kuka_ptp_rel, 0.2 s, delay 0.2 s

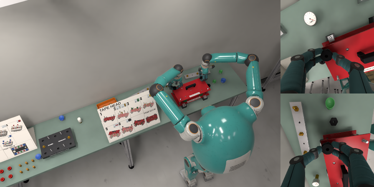R joints 106 56 -91 94 -76 77 63, 495 -152 977, 1 1 -100, -99 10 -1, 22, tips 0 -21 145, 12 19 146, -12 18 146. L joints 114 47 -99 91 -71 73 -52, 492 89 977, 2 1 -100, -42 -91 -2, 22, tips 0 19 145, 12 -19 146, -12 -19 146. Torso joints 474. Base. Camera -490 720 2639, 52 -18 -83, -38 -93 -4

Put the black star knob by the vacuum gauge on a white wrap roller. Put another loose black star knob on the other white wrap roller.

R: PTP_REL {A1 0.99, A2 -0.37, A3 -1.87, A4 -0.17, A5 0.85, A6 -1.09, A7 25.10}
R: GRIP(7.3)
L: PTP_REL {A1 -1.58, A2 0.09, A3 1.57, A4 -0.15, A5 -0.97, A6 0.79, A7 -24.21}
L: GRIP(7.2)
SET_torso({t1 0.9})
